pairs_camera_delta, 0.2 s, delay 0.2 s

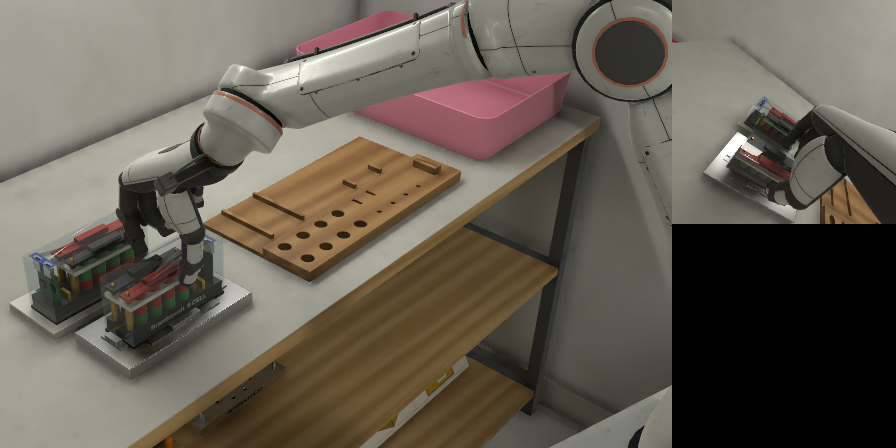R -224 45 1254, -6 83 55, -77 -39 51, 44, tips 22 22 177, 21 111 178, 9 62 104, -14 59 89, -31 57 82. Camera 1604, 4 -84 -54

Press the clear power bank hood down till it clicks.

position x=+1 y=-27 z=-18 thumb thumb_x=+0 thumb_y=+1 thumb_z=+0 index index_x=+0 index_y=+0 index_z=+0 middle middle_x=+0 middle_y=+0 middle_z=+1 ring ring_x=+0 ring_y=-1 ring_z=+4 little little_x=+1 little_y=-1 little_z=+2
